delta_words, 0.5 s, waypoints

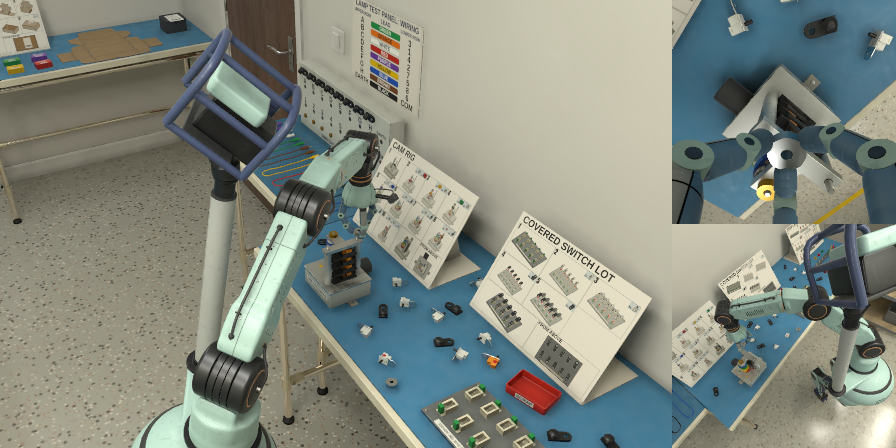R 56 1068 1581, -1 100 -1, -75 -1 -66, 22, tips 0 -17 146, 18 10 146, -16 10 146. Base. Camera 1284, 0 55 83, 100 1 0

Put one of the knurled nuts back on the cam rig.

R left 5 up 9 away 20 ccw 3 close 15t500507497i491496496m510494495 B500500500
